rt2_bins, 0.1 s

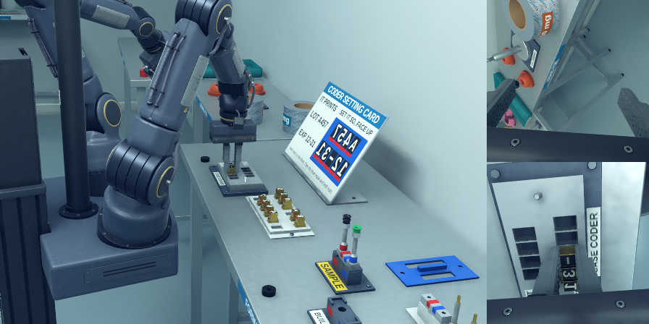R 361 0 42, 0 0 -100, -98 21 0, 15. L 349 409 208, 58 41 -71, -74 -11 -66, 110. Base. Camera -262 -1289 602, 42 83 -36, 90 -44 4

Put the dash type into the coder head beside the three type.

0 128 128 128 128 128 128 194 128 128 128 128 128 128 0 128 128 128
